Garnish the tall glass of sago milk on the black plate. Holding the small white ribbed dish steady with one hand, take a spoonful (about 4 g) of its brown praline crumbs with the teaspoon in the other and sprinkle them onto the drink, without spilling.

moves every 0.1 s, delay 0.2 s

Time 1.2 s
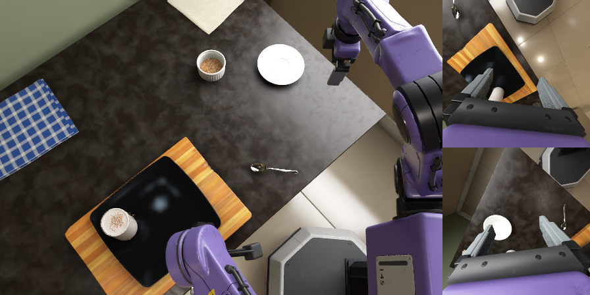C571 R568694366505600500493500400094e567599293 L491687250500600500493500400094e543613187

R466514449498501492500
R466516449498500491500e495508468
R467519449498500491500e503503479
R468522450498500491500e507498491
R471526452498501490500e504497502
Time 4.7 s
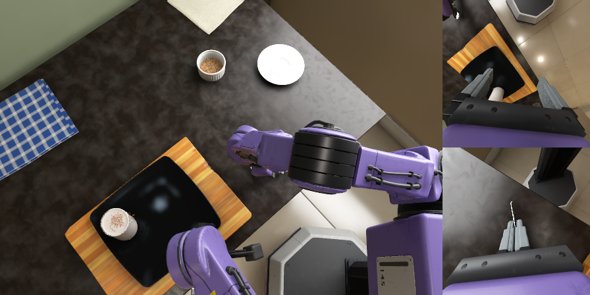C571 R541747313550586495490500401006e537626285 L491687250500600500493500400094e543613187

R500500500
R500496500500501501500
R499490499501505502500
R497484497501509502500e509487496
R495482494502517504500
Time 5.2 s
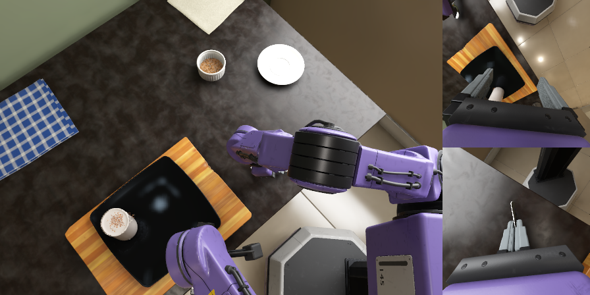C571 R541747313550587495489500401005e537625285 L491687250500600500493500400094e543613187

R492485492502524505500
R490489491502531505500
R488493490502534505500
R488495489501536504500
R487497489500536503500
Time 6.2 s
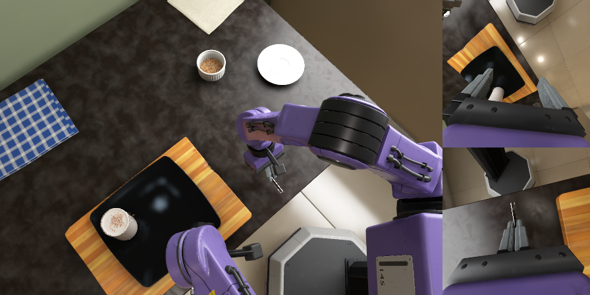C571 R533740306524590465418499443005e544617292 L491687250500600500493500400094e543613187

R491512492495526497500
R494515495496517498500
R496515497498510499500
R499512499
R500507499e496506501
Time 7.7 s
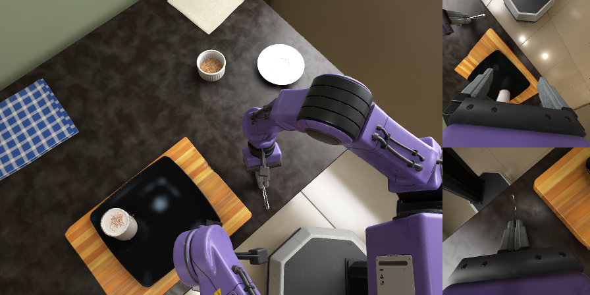C571 R529746302510587451402500481004e542621303 L494688253499600503477503403094e543613186

R499480505502504501540 L527511519508544507500e490504482
R497486513505510501540 L525512519509544508500
R492488526509519502533 L524513519508544509500
R488487538512528503500e513486493 L523513519508544511500
R486485547514535505500e516485494 L523513518508544512500
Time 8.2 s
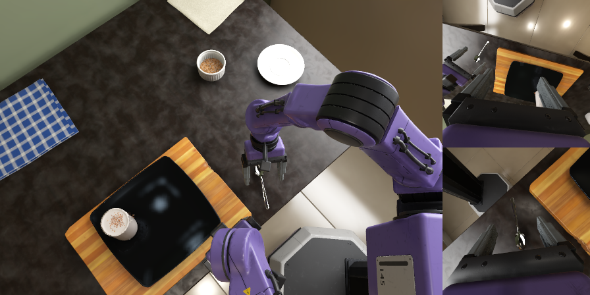C571 R528737305506588454401500488094e548614301 L505693260496598517423508437094e540613179

R485484553514539507500e517485497 L523513517508544513500
R484484555512541510500e519486506 L521513516507543515500
R484486556510542512500e520488514 L520514516507542516500
R484488557508542515500e523490524 L519515517507542517500
R484490557505542517500e527492534 L518515517507542518500
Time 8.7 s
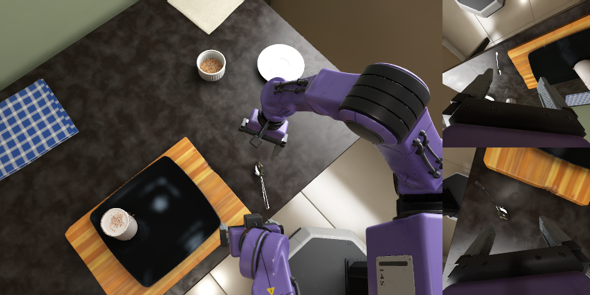C571 R522731326477594475409488539094e554608300 L514699268493595531400493497094e535618174

R485491557503541519500e531496544 L517515516506541520500
R485493556500539521500e531502548 L516515515506540521500
R486496555497538523500e524509546 L515516514506540522500
R486498556495537525500e515516542 L514517514506539523500
R486499556493535528500e510522543 L513517513506538525500
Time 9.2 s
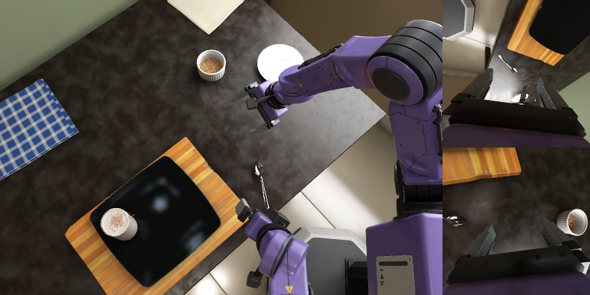C571 R514727350446584503453467582094e565606314 L522705275490589545423465553094e530624173

R485500557492533530500 L512517513505538526500
R487502557491531532500 L511517513505537527500e494512507
R488505557489528533500 L511518513504536528500e493514507
R489507554488525534500 L510518512504535529500
R490507549488521533500 L508519511504535530500
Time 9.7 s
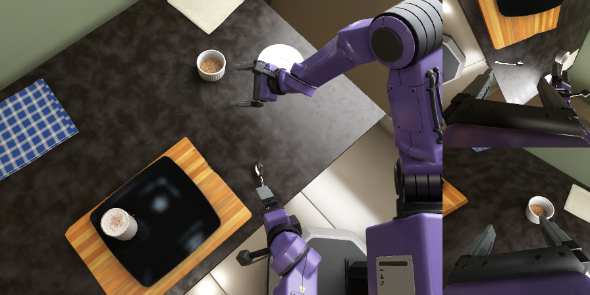C571 R508727373423558527512472595094e572615334 L527713281487581558480441578094e527629175

R492506539490516527500 L507519510504534531500
R495504527493511519500 L506519510504533532500
R497502515497506511500 L505519509504532533500
L504519509504531534500
L504520509504530535500
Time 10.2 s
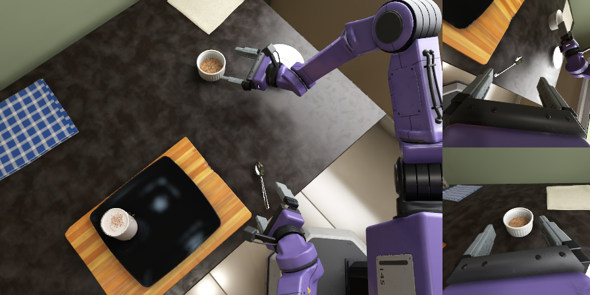C571 R504730391414532541542498591094e584636353 L530721286485571569547444568094e524636178

R500500500500500501500 L503520509504528535500
R500500500 L502520508503527535500e491536500
L501519507503524533500e491542496
L500515505502519527500e492539492
L500511503502513519500e495532493
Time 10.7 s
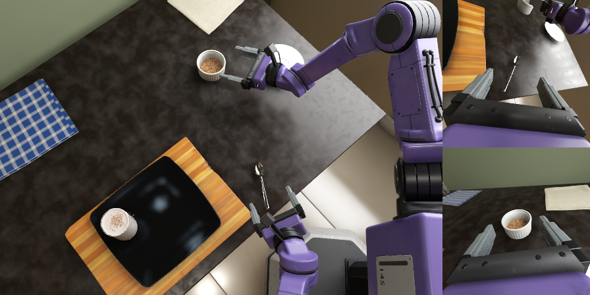C571 R504730392414529542544500590094e586638354 L531730290483560579591479535094e520649180

L500506502501507511500e497521494
Le499511498
hold
hold
R497503501 L499502503500500499460
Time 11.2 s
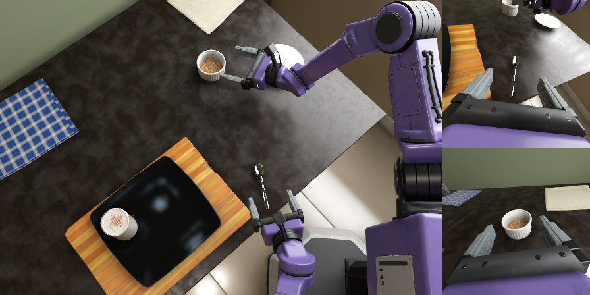C571 R504730392414529542544500590094e586638354 L531733291483555582598501520094e518661177

R494507502 L498506506500501499460e500511503
R489514503e500508504 L496513513500501499460e500521505
R485519505e500525508 L495518518500502500478e502530507
R482522507 L494522521e503532509
R480521509 L494522520501502500500e505533511
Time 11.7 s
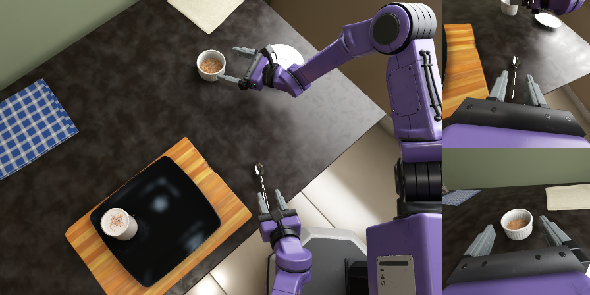C571 R502733392414529542544500590094e585641355 L531736294484555582598500519032e518664178

R480516510 L496520516e505529507
R480511509 L498517510e505525505
R482506509 L499512504e503519499
R484503508 L499508501500500500500e502514498
R488502506 Le501509498
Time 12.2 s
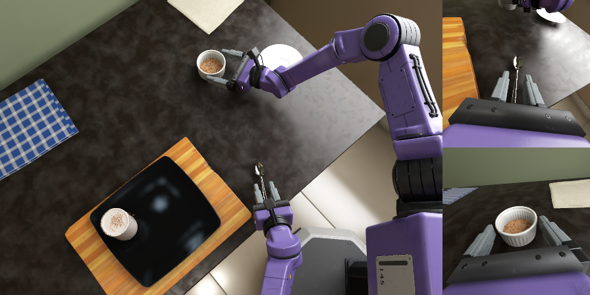C571 R493740396414529542544500590094e586654359 L529745301486554583598500517032e519677182

R491501504 L500502500
R495501502
hold
hold
hold
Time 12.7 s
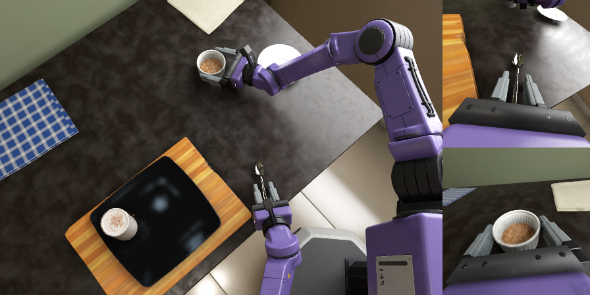C571 R489741398414529542544500590094e585659359 L529746301486554583599500517032e520680181

R500499500500500500460 L500500500500500500468
R500500500500500500460
R500500500500500500460
R500500500500500500490 L500500500
R500499500500500500490 L500499500
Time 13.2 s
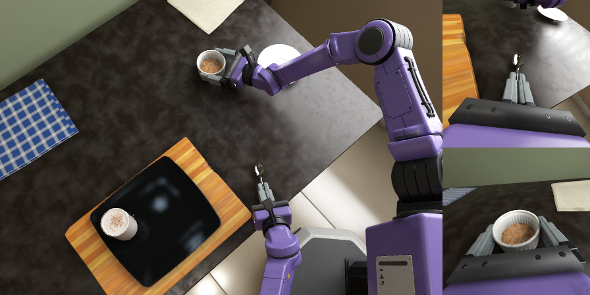C571 R488741398414529542544500590088e585659359 L528746301486554583598500517006e520680181

R500495500500500500490 L500495500
R499490500e505494500 L500489500e499496498
R499481499 L500479500e497491494
R500475499 L501473499e496484494
R500474499 L501473499e496481496
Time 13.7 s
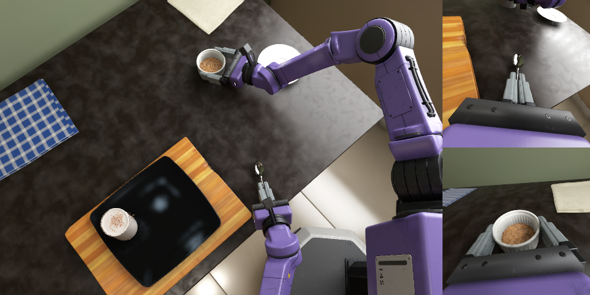C571 R488740399414529542544500590088e585658359 L528744301486554583598500517006e520680181

R500479500 L500478499e497483498
R500487500
R500494500 L500494500
L500498500
hold
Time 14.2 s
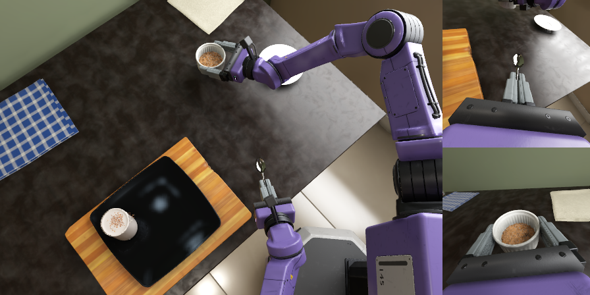C571 R488731398414529542544500590088e585650358 L528735301486554583599499517006e518674180

hold
R499497493501499500500 L497496495499498498500
R498495484503498500500 L493492489498496495500
R495491469506495501500 L485484480497493489500
R492488455508494501500 L479477471496490484500
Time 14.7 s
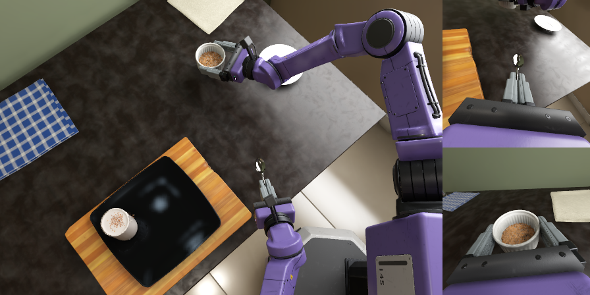C571 R488731397414529541543500590088e585649358 L528735300485555582598499518006e518673180

R489485444509492502500 L473471464494487481500
R489483440510492502500 L471469462493486479500
R490484444509492502500 L473470465493487480500e512429486
R492487450508493501500 L475473469494488482500e519429494
R492488455507493501500 L476474472494489484500e520441495
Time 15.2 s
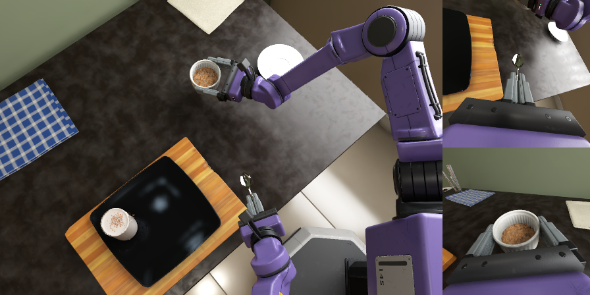C571 R485726377410523536535489593088e583645356 L518724287487564576591477535006e517655172

R492489456507494501500 L475475474495488485500
R492488455508493501500e500503501 L474474474495488485500
R491488453508493501500e506514505 L474474472495489484500
R491487448510492501500e511521508 L471471467494488481500
R490486445511491502500e508524508 L468468465494487479500
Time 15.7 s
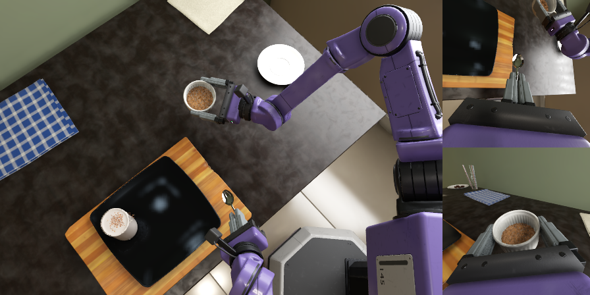C571 R481721357406518530526479594088e581644355 L507713276490572568576461552006e523634166

R491488445514489502500e498517504 L466467466493486477500
R491491447515487503500 L466470472493485477500
R492494449517485502500 L470478486492484476500
R492496450517485502500 L475486501492484476500
R492496451517485502500 L482495517492484477500
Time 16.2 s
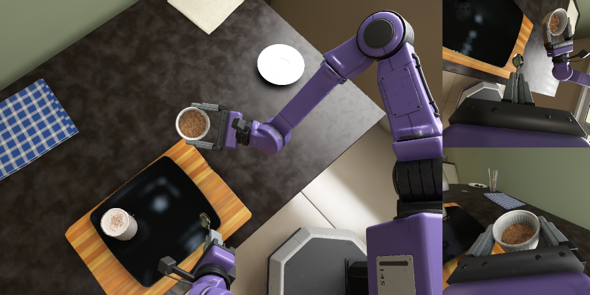C571 R477716335402511518513462591088e582651357 L494701262501580561548446569006e522639152

R493496452517485502500 L487500525493486479500
R493496452518485503500 L492503524495489484500
R493496452518485502500 L495503517497492489500
R493496452518485503500
R493495452517485502500e471486479 L499501503
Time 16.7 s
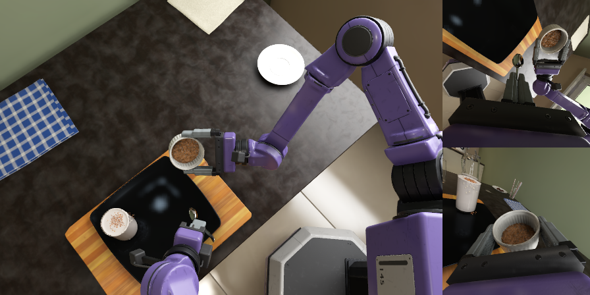C571 R474715314400505499496439579088e570648353 L487699269515583554515444581006e520642166

R493496452517486502500e470486476 L500500500500499500500
R493496453517486502500
R493497455517486502500
R495497460516487502500
R496498469512490502500 L500499500
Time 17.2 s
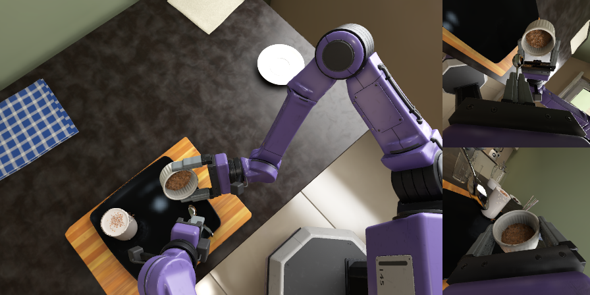C571 R471713294402505479483421559088e558643344 L486699270516583554511444582006e520643169

R498498478508494501500
R499499488504497501500
hold
hold
hold
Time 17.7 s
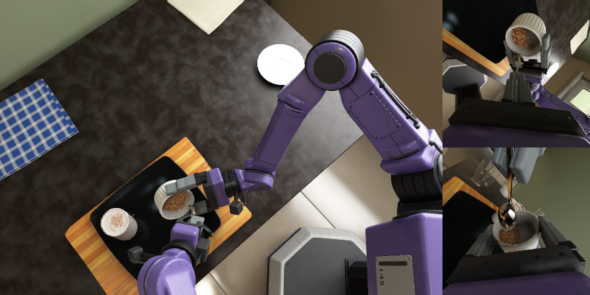C571 R470713283405507469479413544088e551639337 L486699270516583554511444582006e520643169

hold
hold
hold
hold
hold
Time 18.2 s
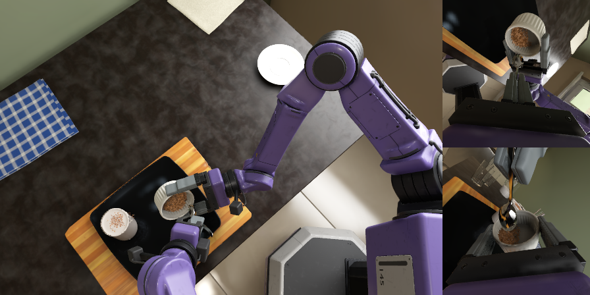C571 R470713283405507468479413544088e551639336 L486699270516583554511444582006e520643169

L501500500e496511497
Le493523494
Le491532493
Le492535494
Le494534496
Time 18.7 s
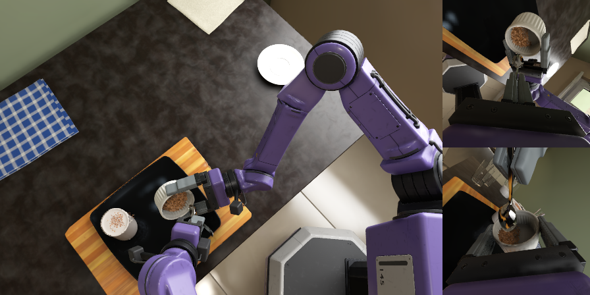C571 R470713283405507468479413544088e551639336 L487699270516583554511444582006e519646168

L499500500e495532501
L498502502e498521502
L497505506e499512508
L495509510e500507513
L493512514e501507518
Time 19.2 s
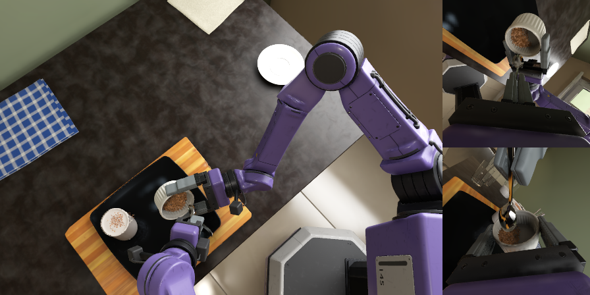C571 R470713283405507468479413544088e551639336 L486700271516583554511444582006e517659167

L491514515e501510521
L490514513500500501500
L491514508499501503500
L491513502498502507500
L492510496497504512500
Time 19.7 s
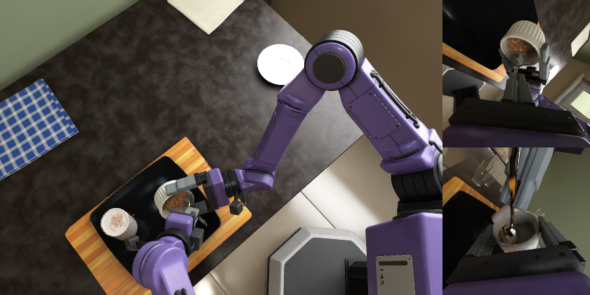C571 R470713283405507468479413544088e551639337 L483705276516583553512445582006e517663174

L493509491497506518500
L494507489499508524500
L496507489500509528500
L497506490502510530500e498497471
L499507492503510531500
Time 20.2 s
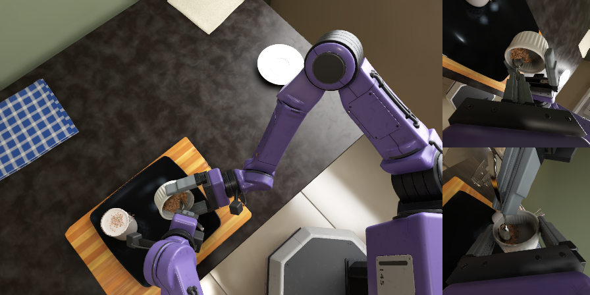C571 R470713283405507468479413544088e551639336 L479710274500587550530452583006e517662173

L500507494504509531500
L500508495505508531500e501501474
L500509496506506532500e501506478
L500510497506505532500e501515480
Re501500501 L500511499507504532500e501524484
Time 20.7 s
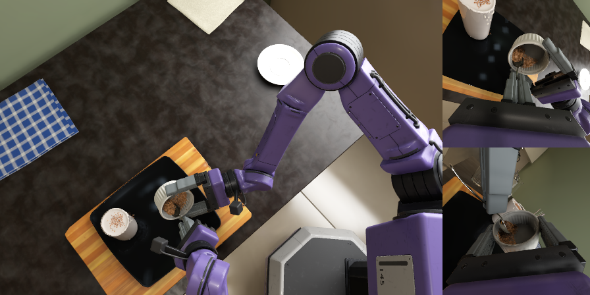C571 R470713283405507468479413544088e551639336 L478713271469577556559470575006e517661161

L499510501507503532500e503535486
L498508502508502532500e505547490
L498504502507502529500e507548492
L500499501505504523500e506533492
L502492499502506514500
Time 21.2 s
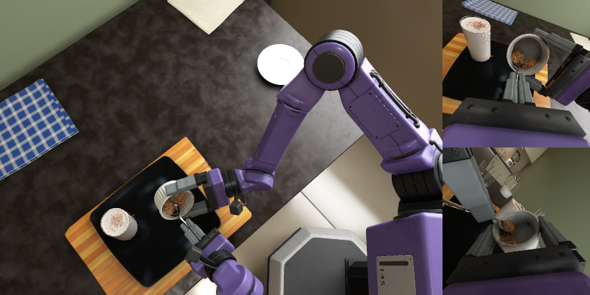C571 R470713283405507468479413544088e551639337 L478717271444553563571492570006e518671154

L506487495498508503500
L508486493496509495500
L507487493496508492500
L505490495497506493500
hold
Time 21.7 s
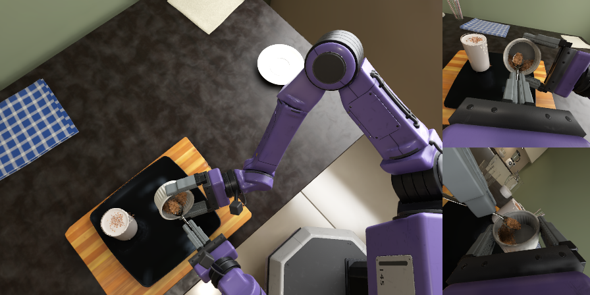C571 R470713283405507468479413544088e551639337 L480714270443543570579503562006e519674150

L501497499
hold
hold
hold
hold
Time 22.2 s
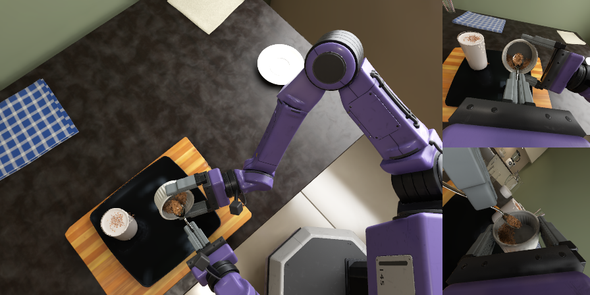C571 R470713283405507468479413544088e551639337 L481712269448547572581500559006e518668148

hold
L501499499
L502498498
L503495495499500499500
L504493493
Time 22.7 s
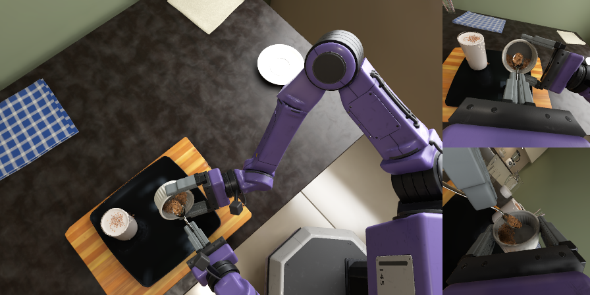C571 R470713283405507468479413544088e551639337 L481712269448547572581500559006e518668148

R500500501498500499500 L504491492498500499500
R500501501495500497500 L502490492498499499500
R499503502491500493500 L496489493
R499505503487500490500 L490490495499498499500
R498506504484500489500 L481492497499496499500e500492502
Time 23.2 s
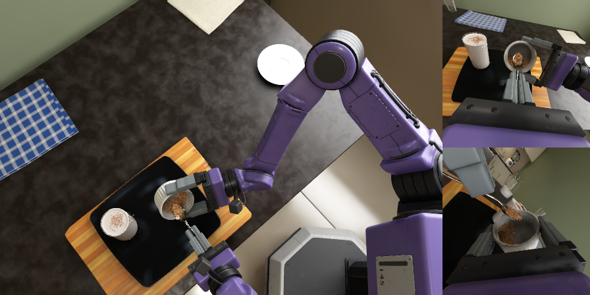C571 R469713283406508468477415547088e551639337 L482709266448549570581500559006e519664146

R499507507483501489500e507501507 L475495500499495499500e498496508
R500508517483503490500 L469496502499493499500e497497513
R503507530483507492500 L466497504499492500500e496499517
R507508545484511494500 L465499504499492500500
R509507557485514497500 L466500504499492500500
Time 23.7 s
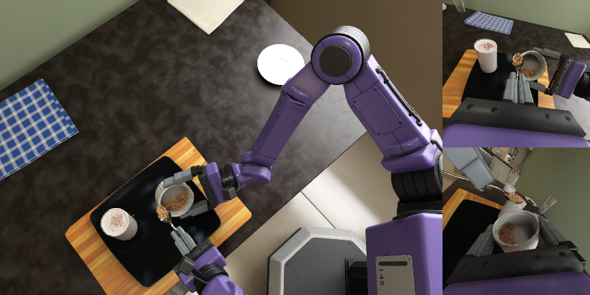C571 R469716287407515467466433566088e554640340 L473706265445551566577500564006e519660148

R511508565486516498500 L468500503499494499500
R512507567487517499500 L469501502499495499500
R512507568487518499500 L471502501499497499500
R512507568487518499500e534512517 L474503500499498499500e499500513
R512508568487518499500 L478502500499499499500e499500511
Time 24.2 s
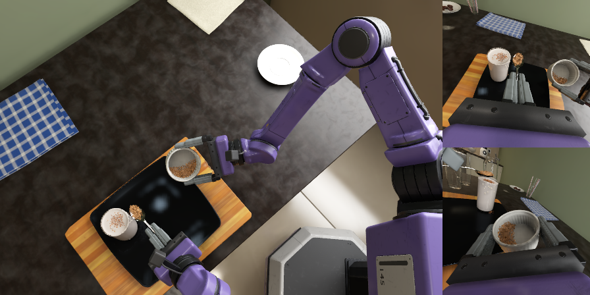C571 R473720312402515484479451585088e567645351 L458706267439553560570500571006e517659155

R512508568487518499500 L482502500e499501510
R512507568487518499500 L487501500e500499506
R513508568487518498500 L491501499e499500506
R513508568487518498500 L495500499500500500500e500500502
R513508568487518498500 Le500501500
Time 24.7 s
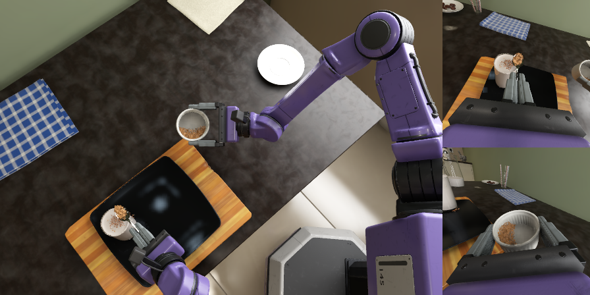C571 R478723341402516507502469595088e581650357 L450708267439554558569500572006e517659160

R513508569487518499500
R513507569488518499500
R514508569488518499500
R514509567488517499500
R513512561490515499500
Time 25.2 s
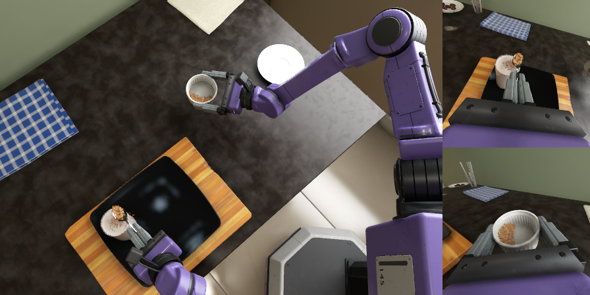C571 R483727370407523528526488596088e587650358 L449708267439554558569500572006e517659161

R511516553492512499500
R508521541495507499500
R506524530
R504523519
R504519513500501500500e511530502 Le500500499
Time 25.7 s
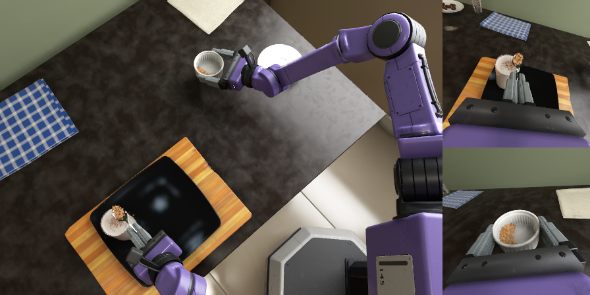C571 R487734394413529541542500591088e590655359 L449708267439554558569500572006e517659161

R503512508e504516502
R502507504e497504501
Re496499501
hold
hold
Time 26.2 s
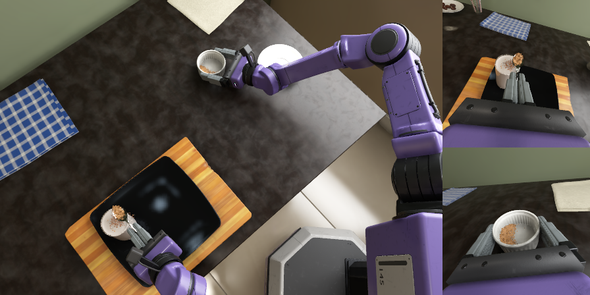C571 R489741398414529541543500590088e593665360 L449708267439554558569500572006e517659161

hold
hold
L499500498
L498500496500500499500
L496499494501500498500
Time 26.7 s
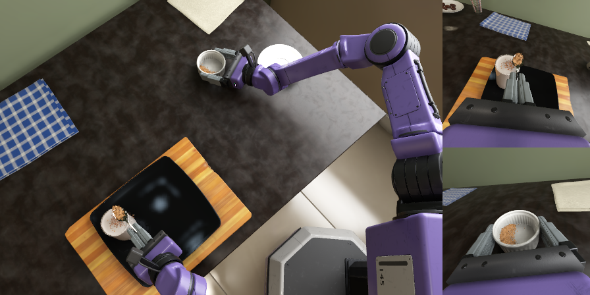C571 R489741398414529541543500590088e592665360 L449708267439554558569500572006e517659161

L496499493503500495500
L496499494506499491500
L498499496508499486500
L499498498511499483500
L500497499512499481500e500506494
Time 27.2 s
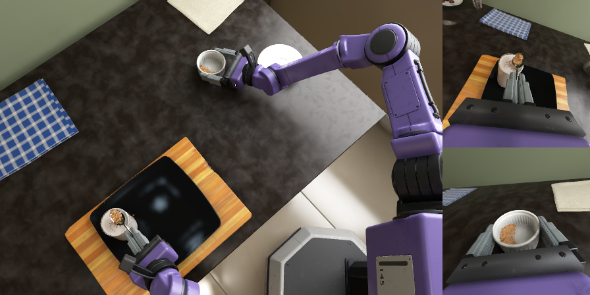C571 R488741398414529541543500590088e592665360 L448707264443556560569492572006e517658159

Re501501500 L499497500513499481500
L499498500513499480500
L499498499512498481500
L500498499511498483500
L500498500509498486500
